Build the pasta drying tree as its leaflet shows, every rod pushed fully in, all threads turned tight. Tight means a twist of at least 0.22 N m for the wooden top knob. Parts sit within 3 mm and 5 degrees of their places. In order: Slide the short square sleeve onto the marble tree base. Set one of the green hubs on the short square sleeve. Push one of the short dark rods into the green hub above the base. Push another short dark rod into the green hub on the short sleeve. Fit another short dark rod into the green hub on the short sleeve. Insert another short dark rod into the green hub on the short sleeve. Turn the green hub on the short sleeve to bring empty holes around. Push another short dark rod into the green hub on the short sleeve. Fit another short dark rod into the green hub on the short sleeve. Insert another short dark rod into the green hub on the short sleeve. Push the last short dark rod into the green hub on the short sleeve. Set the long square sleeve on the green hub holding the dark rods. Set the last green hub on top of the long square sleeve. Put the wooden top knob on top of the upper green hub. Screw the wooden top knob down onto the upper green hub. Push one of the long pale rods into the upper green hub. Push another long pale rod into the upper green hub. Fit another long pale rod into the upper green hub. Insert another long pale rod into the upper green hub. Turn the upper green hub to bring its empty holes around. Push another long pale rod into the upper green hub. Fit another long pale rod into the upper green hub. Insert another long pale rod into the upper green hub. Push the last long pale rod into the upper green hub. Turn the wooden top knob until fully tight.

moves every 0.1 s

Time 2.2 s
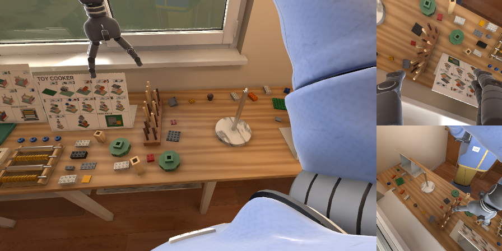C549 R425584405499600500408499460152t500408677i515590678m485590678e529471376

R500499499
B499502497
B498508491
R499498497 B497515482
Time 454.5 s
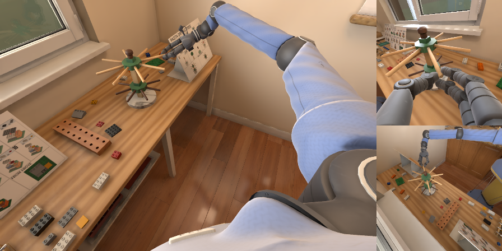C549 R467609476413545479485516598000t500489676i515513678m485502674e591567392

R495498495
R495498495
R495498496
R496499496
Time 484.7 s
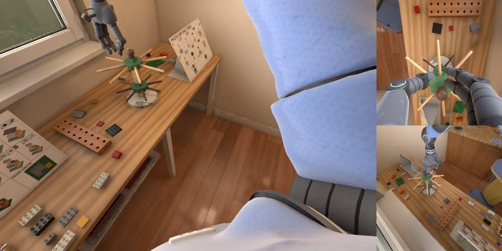C549 R418581433500600501415500552022t500477676i515523678m485522678e511475373

R488534466499489500500t500506498i500496499m500495499e500512508
R491529471500491500500t500500499i500499500m500499500e499510506
R492523476500492500500t500499500m500501500e498510505
R495519484499495501500e498511506
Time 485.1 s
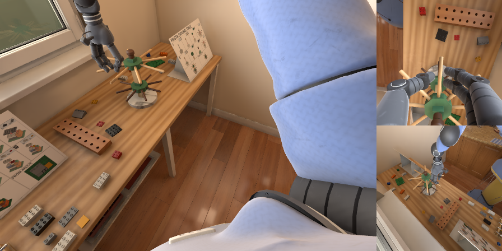C549 R413596420500600501407500538020t500478676i515521678m485520678e511478376

R497514491499497501500m500501500e498510505
R499509496e498508504
R500505498500500500500e497507503
Re497506503
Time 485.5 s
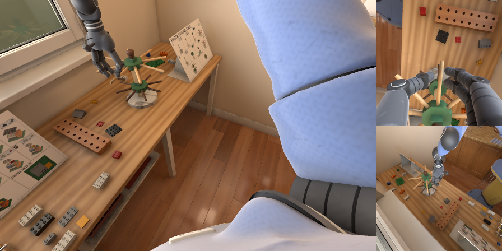C549 R413600419500600500407500536021t500478676i515521678m485521678e511480377

hold
hold
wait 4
R497503499
R496508499
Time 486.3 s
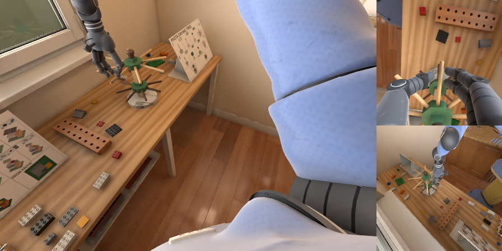C549 R413600419500600500407500537021t500478676i515521678m485521678e511481377

R497512499
R498513499
R499510499
R500507499
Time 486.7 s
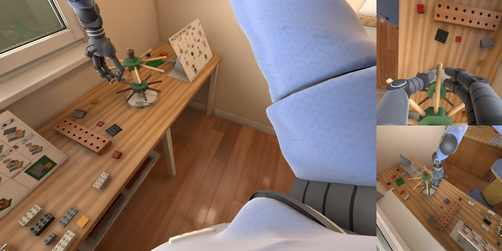C549 R412606419500600500407500537021t500478676i515521678m485521678e509485379

R502503497500498500500
R504500496500496500500
R505499497501496500500
R504499497500496500500
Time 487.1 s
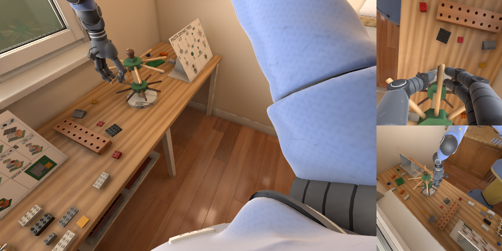C549 R413607419500600500405500532021t500478676i515521678m485521678e511485379

R503499497500497500500
R502499498500498500500
R501498498
R500498498500499500500
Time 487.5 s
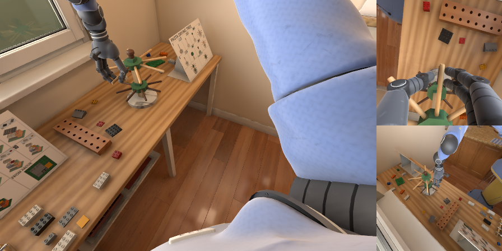C549 R415607418500600500404500529021t500478676i515521678m485521678e512484379

hold
hold
R497499499500502500500
R495499500500504500500
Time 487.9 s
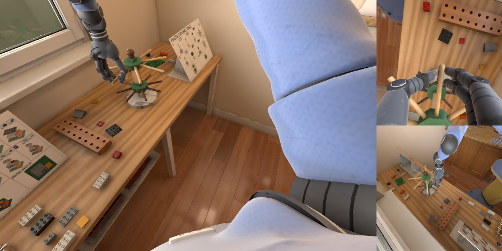C549 R414607418500600500405500530021t500478676i515521678m485521678e512484379

hold
hold
hold
hold
hold
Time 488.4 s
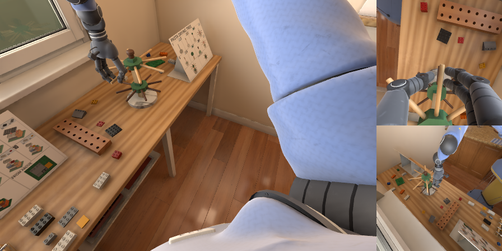C549 R413607418500600500405500532021t500478676i515521678m485521678e511485379

hold
hold
R502498498500498500500e498499499
R504498497500496500500
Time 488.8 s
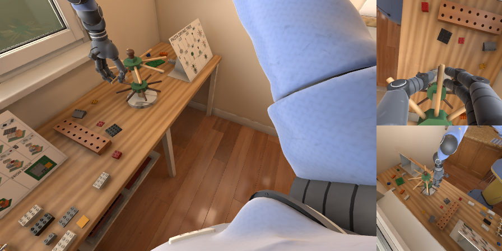C549 R414607418500600500405500530021t500478676i515521678m485521678e512484379

R504498497
R503499498501498500500
R501499498
R501498498500499499500i500499500
